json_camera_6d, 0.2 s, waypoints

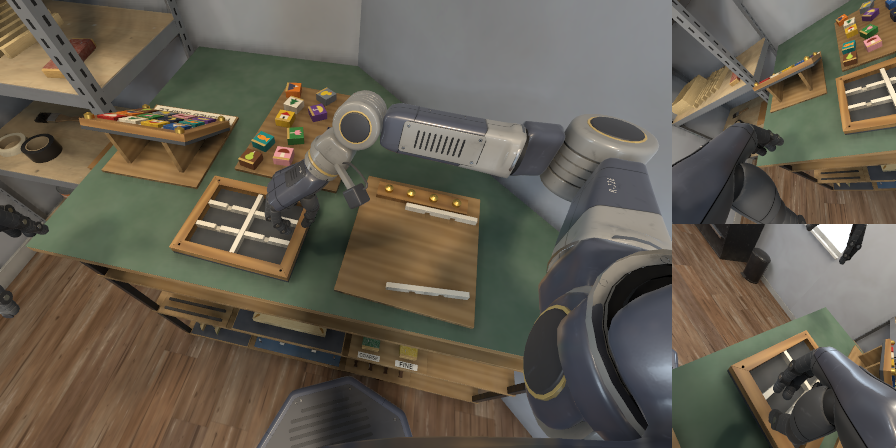R -75 0 591, -1 54 84, -98 16 -11, 18, tips 15 30 124, 24 64 126, 7 63 126, -10 41 65, -22 40 58. L -410 54 414, 0 55 84, 23 81 -54, 96, tips 15 12 123, 21 -106 124, 4 -106 125, -13 -107 122, -28 -104 102. Base. Head -13 57. Camera 580, 0 -55 -84
{"right": {"position": [-0.075, 0.000, 0.591], "rotation": [0.199, 0.822, -0.533, -0.980, 0.164, -0.113], "gripper": 0.018, "thumb": [0.015, 0.030, 0.124], "index": [0.024, 0.064, 0.126], "middle": [0.007, 0.063, 0.126], "ring": [-0.010, 0.041, 0.065], "little": [-0.022, 0.040, 0.058]}, "left": {"position": [-0.410, 0.054, 0.414], "rotation": [0.973, -0.194, 0.125, 0.231, 0.812, -0.536], "gripper": 0.096, "thumb": [0.015, 0.012, 0.123], "index": [0.021, -0.106, 0.124], "middle": [0.004, -0.106, 0.125], "ring": [-0.013, -0.107, 0.122], "little": [-0.028, -0.104, 0.102]}, "base": [0.000, 0.000, 0.000], "head": [-0.233, 0.988]}

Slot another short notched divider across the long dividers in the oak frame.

{"right": {"position": [0.087, 0.057, 0.554], "rotation": [0.849, 0.442, -0.289, -0.528, 0.709, -0.468], "gripper": 0.019, "thumb": [0.015, 0.030, 0.124], "index": [0.024, 0.063, 0.126], "middle": [0.007, 0.063, 0.126], "ring": [-0.010, 0.040, 0.066], "little": [-0.021, 0.040, 0.059]}, "left": {"position": [-0.411, 0.054, 0.414], "rotation": [0.973, -0.194, 0.126, 0.231, 0.813, -0.535], "gripper": 0.096, "thumb": [0.015, 0.012, 0.123], "index": [0.021, -0.106, 0.124], "middle": [0.004, -0.106, 0.125], "ring": [-0.013, -0.107, 0.122], "little": [-0.028, -0.104, 0.102]}, "base": [0.000, 0.000, 0.000], "head": [-0.215, 0.980]}
